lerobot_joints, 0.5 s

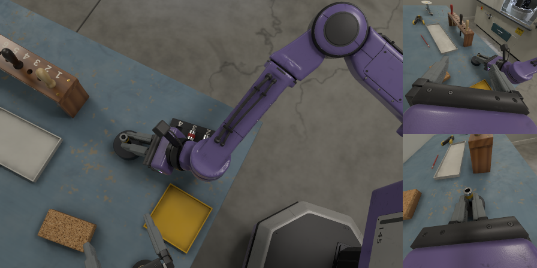R joints 107 28 56 101 6 70 89, 670 -101 906, 91 -2 -42, -3 -100 -1, 17. L joints 155 41 29 117 22 -3 106, 575 96 1081, 65 -65 -40, -71 -70 -2, 94. Torso joints 663. Camera 444 73 1700, 9 -29 -95, -95 -32 0
{"right_j1.pos": 107.1, "right_j2.pos": 27.6, "right_j3.pos": 56.4, "right_j4.pos": 100.7, "right_j5.pos": 6.4, "right_j6.pos": 70.2, "right_j7.pos": 89.4, "right_grip.pos": 18, "left_j1.pos": 155.5, "left_j2.pos": 40.7, "left_j3.pos": 28.6, "left_j4.pos": 116.9, "left_j5.pos": 21.7, "left_j6.pos": -3.0, "left_j7.pos": 106.2, "left_grip.pos": 100, "t1.pos": 663.2}

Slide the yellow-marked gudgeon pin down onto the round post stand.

{"right_j1.pos": 106.7, "right_j2.pos": 27.5, "right_j3.pos": 56.2, "right_j4.pos": 100.6, "right_j5.pos": 6.0, "right_j6.pos": 70.3, "right_j7.pos": 89.7, "right_grip.pos": 55, "left_j1.pos": 155.5, "left_j2.pos": 40.7, "left_j3.pos": 28.6, "left_j4.pos": 116.9, "left_j5.pos": 21.7, "left_j6.pos": -3.0, "left_j7.pos": 106.2, "left_grip.pos": 100, "t1.pos": 663.2}
